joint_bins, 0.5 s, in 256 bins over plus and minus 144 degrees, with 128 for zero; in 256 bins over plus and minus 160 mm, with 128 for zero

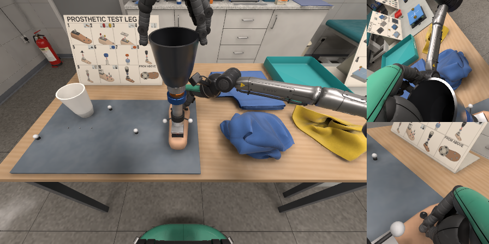R joints 87 38 -93 92 -93 34 -148, 543 18 860, -22 42 -88, 87 49 2, 0, tips 9 51 121, 18 48 125, 6 44 74, -10 41 66, -22 39 59. L joints 110 36 -70 95 115 -81 -19, 450 18 1151, -1 1 -100, -11 99 1, 96, tips 15 11 123, 22 -104 125, 4 -104 125, -13 -98 121, -28 -97 106. Torso joints 222. Base. Head 0 42. Camera 145 0 1267, 64 0 -77, 0 -100 0

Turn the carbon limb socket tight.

128 128 128 128 128 128 128 0 128 128 128 128 128 128 128 128 128 128 128 128 128 128 128 141 128 117 141 106 126 190 255 128 127 128 128 128 128 128 129 128 128 124 128 128 126 128 128 128 128 128 128 128
